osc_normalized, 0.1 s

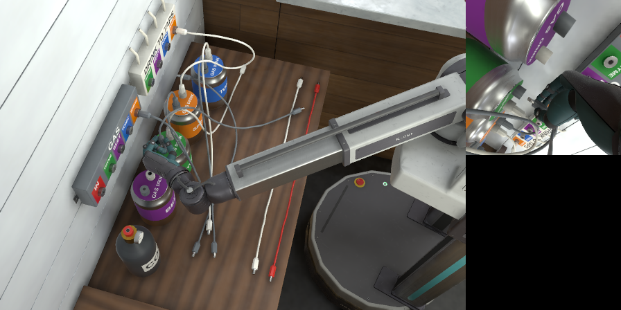R 716 439 996, 52 -84 -13, 85 53 -7, 11, tips 15 33 122, 24 60 122, 6 59 123, -8 29 64, -17 31 56. Base. Camera 177 926 2155, 26 -42 -87, -85 -53 0

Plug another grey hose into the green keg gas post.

[-0.001, 0.002, -0.011, 0.000, 0.000, 0.000, 1.00, 0.000, 0.000, 0.000, 0.000, 0.000, 0.000, 0.000, 0.000, 0.000, 0.000, 0.000, 0.000, 0.000, 0.000, 0.000, 0.000, 0.000, 0.000]
